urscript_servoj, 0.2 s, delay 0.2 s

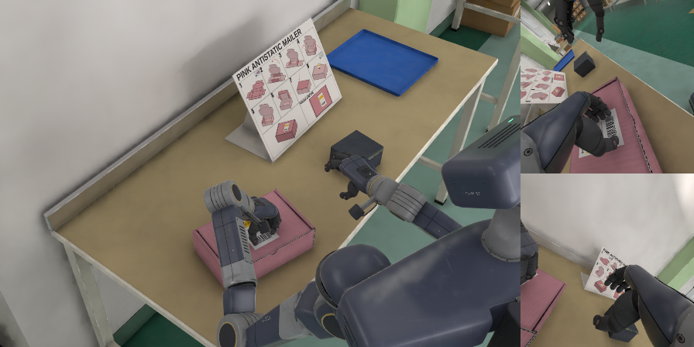R joints 12 28 -56 104 164 59 -141, 553 29 201, 55 16 -82, 79 22 58, 60, tips 15 9 124, 21 84 126, 4 84 125, -13 85 122, -27 87 109. L joints 48 43 -47 81 63 -89 -53, 517 231 97, 0 0 -100, -48 88 0, 40, tips 15 -20 124, 21 -75 125, 4 -74 125, -12 -75 122, -27 -77 110. Torso joints 597. Base. Camera -402 513 1241, 69 -20 -69, -28 -96 1
servoj([0.2147, 0.4902, -0.9724, 1.8219, 2.8546, 1.0219, -2.4552]) # right
rq_move(95) # right
set_thumb([0.015, 0.009, 0.124]) # right
set_index([0.021, 0.084, 0.126]) # right
set_middle([0.004, 0.084, 0.125]) # right
set_ring([-0.013, 0.085, 0.122]) # right
set_little([-0.027, 0.087, 0.109]) # right
servoj([0.8329, 0.7447, -0.8289, 1.4203, 1.0964, -1.5493, -0.9259]) # left
rq_move(149) # left
set_thumb([0.015, -0.020, 0.124]) # left
set_index([0.021, -0.075, 0.125]) # left
set_middle([0.004, -0.074, 0.125]) # left
set_ring([-0.012, -0.075, 0.122]) # left
set_little([-0.027, -0.077, 0.110]) # left
set_torso([0.597])
set_base([0.000, 0.000, 0.0000])

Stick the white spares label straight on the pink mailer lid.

servoj([0.2130, 0.4907, -0.9721, 1.8247, 2.8535, 1.0254, -2.4537]) # right
rq_move(96) # right
set_index([0.021, 0.084, 0.125]) # right
servoj([0.9793, 0.7666, -0.7371, 1.5040, 1.1766, -1.6600, -0.9244]) # left
set_thumb([0.014, -0.019, 0.124]) # left
set_middle([0.004, -0.074, 0.126]) # left
set_ring([-0.012, -0.076, 0.122]) # left
set_little([-0.027, -0.076, 0.110]) # left
set_base([0.000, 0.000, -0.0001])
